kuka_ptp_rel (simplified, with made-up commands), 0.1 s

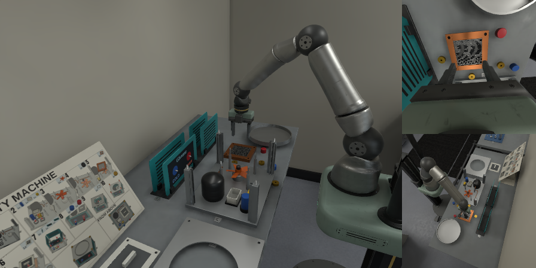R joints 18 29 -1 104 2 47 68, 517 -164 110, -1 1 -100, -100 -2 1, 64. Torso joints 510. Base. Camera 174 906 671, 42 -79 -44, -90 -44 -5

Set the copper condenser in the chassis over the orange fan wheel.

PTP_REL {A1 -0.10, A2 0.74, A3 -0.04, A4 0.24, A5 0.06, A6 -0.98, A7 0.01}
